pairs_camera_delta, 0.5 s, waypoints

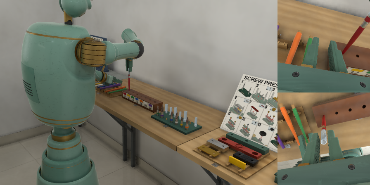R -61 -146 1796, -1 95 33, 62 26 -74, 16. L -127 -73 1848, 72 16 67, 62 26 -74, 20. Base. Camera 647, 1 -94 -33

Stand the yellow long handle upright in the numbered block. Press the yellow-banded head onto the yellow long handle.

R: position x=+0 y=-8 z=-3 rotation rx=+0.0 ry=+0.0 rz=-0.1 grip=+2 | L: position x=+0 y=+0 z=+0 grip=+1 | base forward=+0 left=+0 turn_left=+0.0
